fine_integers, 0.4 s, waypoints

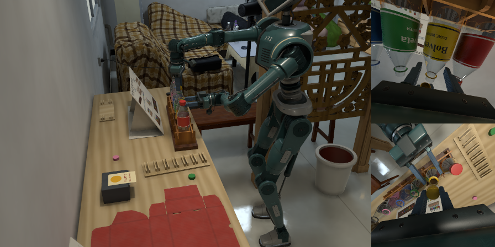R 556 67 289, -1 1 -100, 24 97 0, 30. L 534 71 205, 99 12 0, -12 99 0, 54. Base. Camera 522 1696 971, 1 -88 -48, -100 2 -4
55623,6693,28912,-3838,-31047,-86,3008,53351,7123,20550,-958,15731,910,5449,0,0,0

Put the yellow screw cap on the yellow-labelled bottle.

55606,6697,28913,-3844,-31044,-86,27,54891,7283,20598,-940,15743,897,5449,25,5,4
